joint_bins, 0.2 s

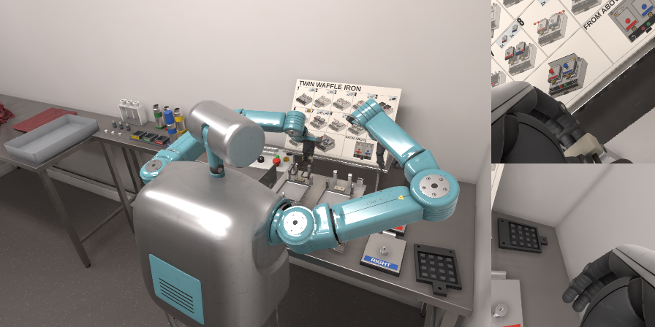R joints 128 60 -93 112 74 -105 85, 491 -338 293, 0 0 -100, 77 -64 0, 31, tips 15 24 124, 21 70 125, 4 70 125. L joints 109 5 -90 83 63 -90 87, 559 -30 193, 1 0 -100, -99 -16 -1, 14, tips 16 -34 123, 23 -62 125, 8 -62 124. Torso joints 282. Base. Camera -477 -515 909, 67 51 -54, 56 -83 -9

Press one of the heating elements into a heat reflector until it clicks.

128 128 128 128 128 128 127 84 128 128 128 128 128 128 128 128 128 128 127 128 127 128 128 128 0 128 128 128 128 128 128 128 128 128 128 142 147 107
